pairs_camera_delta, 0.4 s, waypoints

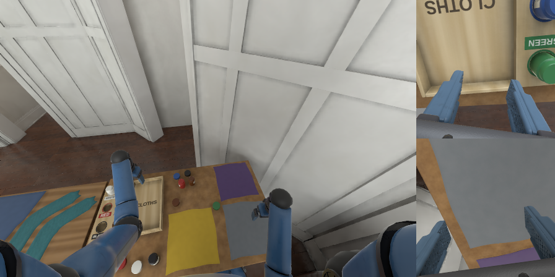R 276 388 687, 0 71 71, -100 3 -2, 94. L -419 250 818, 0 71 70, -100 -6 6, 56. Base. Camera 875, 0 -71 -70

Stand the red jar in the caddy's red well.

R: position x=+0 y=+0 z=+0 | L: position x=+160 y=-14 z=+14 rotation rx=-0.2 ry=+9.9 rz=+9.4 | base forward=+0 left=+0 turn_left=+0.0
